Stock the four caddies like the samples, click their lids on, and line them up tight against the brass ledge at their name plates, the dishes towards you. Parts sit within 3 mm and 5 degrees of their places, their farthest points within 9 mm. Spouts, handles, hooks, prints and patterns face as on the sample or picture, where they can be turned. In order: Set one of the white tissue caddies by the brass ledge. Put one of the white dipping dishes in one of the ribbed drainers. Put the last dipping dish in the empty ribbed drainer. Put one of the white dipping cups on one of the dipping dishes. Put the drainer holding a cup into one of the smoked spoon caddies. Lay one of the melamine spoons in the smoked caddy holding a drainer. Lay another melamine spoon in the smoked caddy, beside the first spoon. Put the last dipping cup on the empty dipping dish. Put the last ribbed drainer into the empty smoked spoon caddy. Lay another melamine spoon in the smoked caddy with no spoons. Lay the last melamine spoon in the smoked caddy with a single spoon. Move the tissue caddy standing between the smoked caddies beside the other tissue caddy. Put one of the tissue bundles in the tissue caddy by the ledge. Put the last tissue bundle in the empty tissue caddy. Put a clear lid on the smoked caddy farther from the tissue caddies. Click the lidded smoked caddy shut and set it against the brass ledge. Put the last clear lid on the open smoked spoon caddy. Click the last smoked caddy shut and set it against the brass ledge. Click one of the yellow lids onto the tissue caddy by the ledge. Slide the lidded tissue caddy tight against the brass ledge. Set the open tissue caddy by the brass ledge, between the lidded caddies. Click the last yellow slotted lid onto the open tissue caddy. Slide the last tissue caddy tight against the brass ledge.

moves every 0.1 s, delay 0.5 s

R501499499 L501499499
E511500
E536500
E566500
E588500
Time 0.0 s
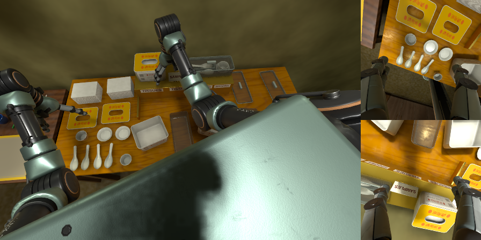C566 R492644373500600500410500456126t500425646i512574647m488574647e527610305 L385644315500600500590500544126t500575645i512426647m488426647e420613248 E474565

E589500
E568500
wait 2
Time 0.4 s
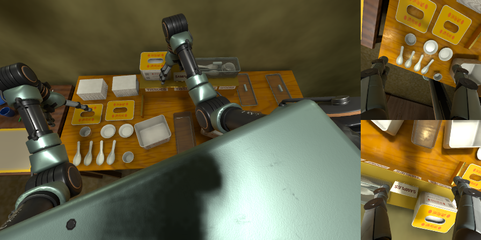C566 R503644373500600500407500463126t500425646i512574647m488574647e533610303 L392644324500600500593500537126t500575645i512426647m488426647e421613255 E478565

hold
hold
hold
hold
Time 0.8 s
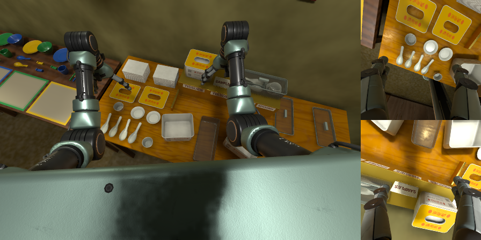C566 R550644365500600500400500497126t500425646i512574647m488574647e554610289 L429644356500600500600500504126t500575645i512426647m488426647e433613281 E498565

hold
Lt500502499i500498499m500498499
Lt500510494i500490495m500490495
Lt500519488i500480489m500480489
Lt500523483i500475484m500475484
Lt500518485i500480486m500480486
Lt500511490
hold
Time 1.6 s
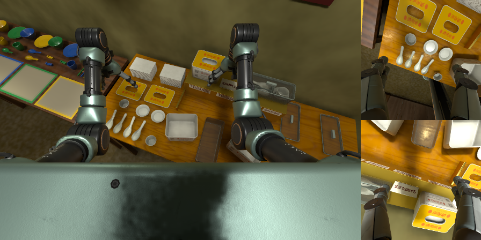C566 R554644364500600500400500500126t500425646i512574647m488574647e556610287 L433644359500600500600500500126t500575645i512426646m488426646e434613283 E500565

hold
R501500498 L500500497500501500500t500499501i500501500m500501500
R505503492 L501505491500505500500t500491508i500510506m500510506
R511506484501500500500 L503511482500510500500t500488510i500513508m500513508
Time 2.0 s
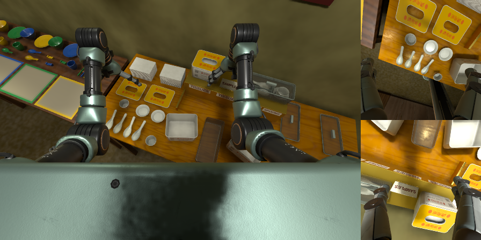C566 R554644364500600500400500500126t500425646i512574647m488574647e556610287 L433644359500600500600500500126t500597630i512403633m488403633e434613283 E500565

R519512473 L505519471501519500500t500488510i500513509m500513509
R526517463501500500500 L506526462501528500500t500487510i500511508m500511508
R531520457501500500500 L506529458500535500500t500493505i500507505m500507505
R533522455501500500500 L506529458500537500500t500493504i500507504m500507504
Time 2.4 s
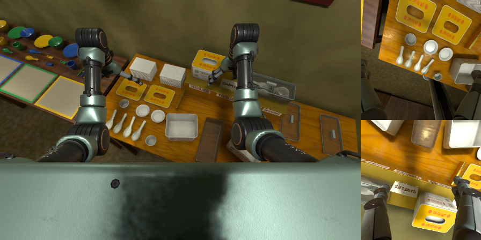C566 R555644363500600500400500500126t500425646i512574647m488574647e556610287 L433644358500600500600500500126t500602626i512398629m488398629e434613283 E500565

R534524455501500500500 L506529460500538500500t500496502
R533524456 L506529461500537501500t500492504i500508503m500508503
R533523456 L505530461500535501500t500499500i500502501m500502501
R533523455499500500500 L505532460499532500500t500494503i500506503m500506503
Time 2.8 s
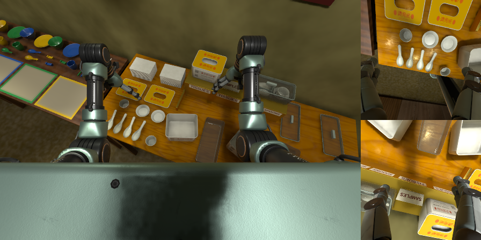C566 R562649353500600501400500500126t500425646i512574647m488574647e562617277 L435653348500600501596500473126t500589637i512412638m488412638e435619271 E500565

R531520458498500500500 L504527470499522500500t500503499i500498500m500498500
R527519462 L502521481500512500500t500497502i500501501m500501501
R520514472 L501511492500505500500t500503499i500497499m500497499
R514510481499500501500 Lt500502499
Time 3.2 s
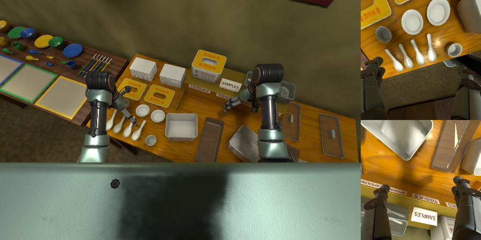C566 R576659335500600503400500500126t500425646i512574647m488574647e578624257 L437665331500600501568501427126t500581642i512419642m488419642e436625254 E500565

R507504491
hold
hold
hold
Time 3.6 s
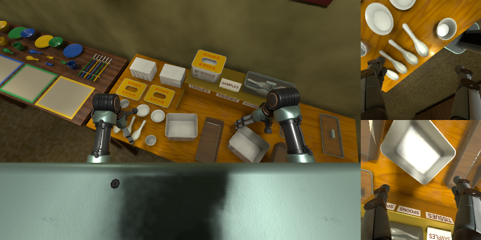C566 R589669318500600501400500500126t500425646i512574647m488574647e597619239 L438677319500600500540500408126t500580643i512421644m488421644e437627240 E500565

hold
hold
R500499498 L499499499
L499499498
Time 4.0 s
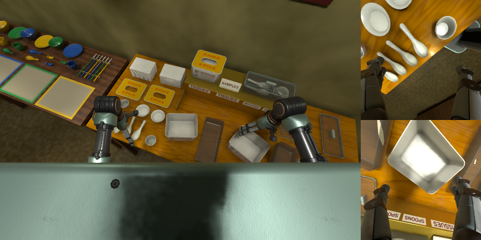C566 R593672313499600500400499500126t500425646i512574647m488574647e603616233 L438678318499600500538500408126t500581642i512420643m488420643e437627239 E500565

R499499498
hold
hold
hold
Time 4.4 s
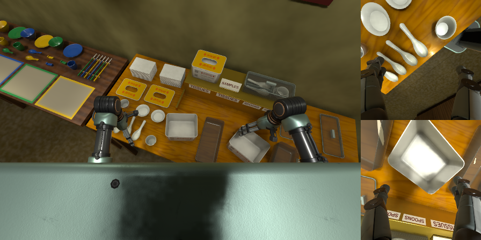C566 R593671313499600500400499500126t500425646i512574647m488574647e603616234 L439678318500600500538500408126t500581642i512420643m488420643e438627239 E500565

B500499496
B499494485
B498488469
R502500499500500500500 B496483454
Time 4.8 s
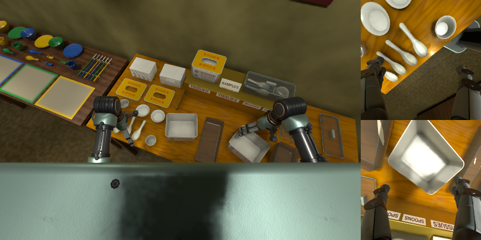C566 R593671312499600500400499500126t500425646i512574647m488574647e603616233 L438678318500600500538500408126t500581642i512420643m488420643e437627239 E500565

R504500498 B495479442
R504500498 B494475434
B494473428
B494474430
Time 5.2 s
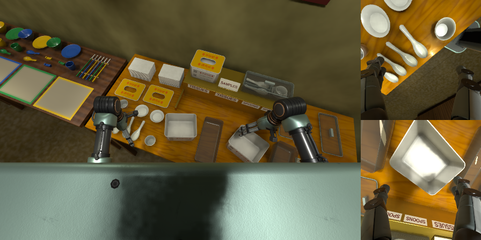C566 R593671312500600500400500500126t500425646i512574647m488574647e604616233 L439678318500600500538500408126t500581642i512420643m488420643e438627239 E500565

B495477437
B495480444
B496485457
B498491473
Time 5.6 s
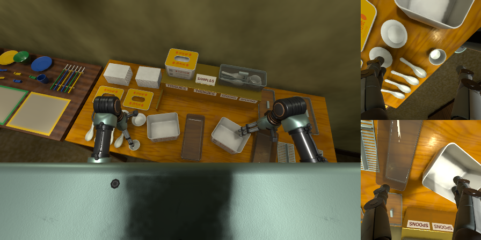C566 R593671312500600500400500500126t500425646i512574647m488574647e604616233 L439678318500600500538500408126t500581642i512420643m488420643e438627238 E500565

hold
hold
hold
hold
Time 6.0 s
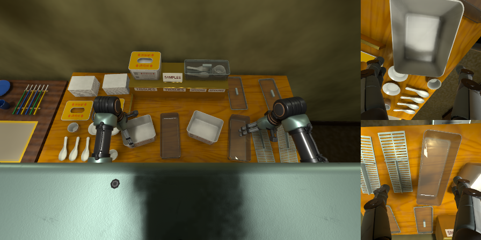C566 R592672312499600500400499500126t500425646i512574647m488574647e602616233 L438678318499600500538500408126t500581642i512420643m488420643e436627239 E500565

hold
hold
hold
hold
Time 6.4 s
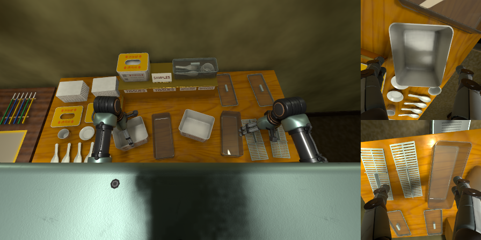C566 R592671313499600500400499500126t500425646i512574647m488574647e602616234 L438678318499600500538500408126t500581642i512420643m488420643e436627239 E500565

hold
hold
hold
L500500499
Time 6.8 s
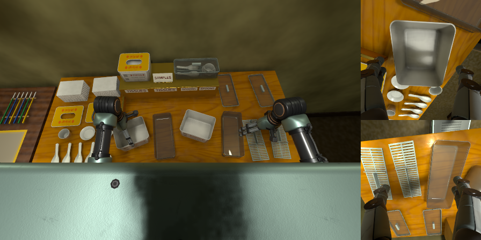C566 R593671312500600500400500500126t500425646i512574647m488574647e603616233 L438678318500600500538500408126t500581642i512420643m488420643e437627239 E500565

hold
hold
L500500499500501499500
hold
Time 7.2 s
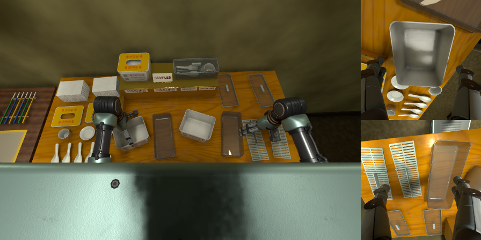C566 R593671312500600500400500500126t500425646i512574647m488574647e603616233 L439678318500600500538500408126t500581642i512420643m488420643e437627239 E500565

L499499500500500500500
hold
hold
hold
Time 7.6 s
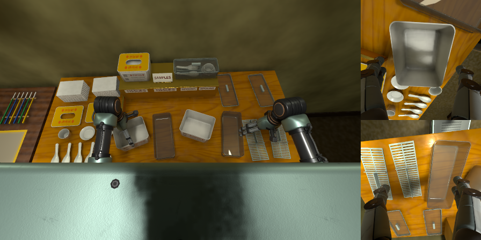C566 R593671312500600500400500500126t500425646i512574647m488574647e603616233 L438678318500600500538500408126t500581642i512420643m488420643e437627239 E500565

hold
hold
L500505498
L500511498
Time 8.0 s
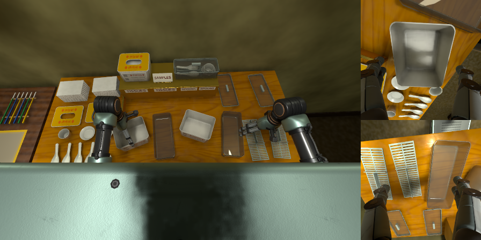C566 R593671312500600500400500500126t500425646i512574647m488574647e603616233 L439678318500600500538500407126t500581642i512420643m488420643e437627239 E500565

L500515498
L500515499t500494504i500505503m500505503
L500514499t500493503i500506503m500506503
L500511499i500506503m500506503
Lt500496501i500506502m500506502
L499501499t500504498i500501500m500501500
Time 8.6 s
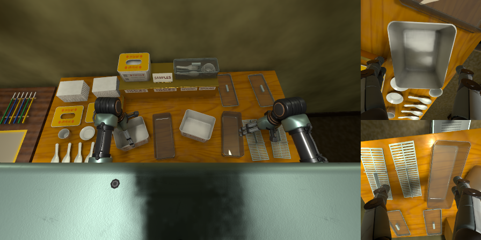C566 R593671312500600500400500500126t500425646i512574647m488574647e603616233 L439681318500600500538500407126t500581642i512420643m488420643e438627239 E500565

L499500499t500499500i500503501m500503501
Lt500492503i500506502m500505502
Lt500487505i500508503m500509504
Lm500509503
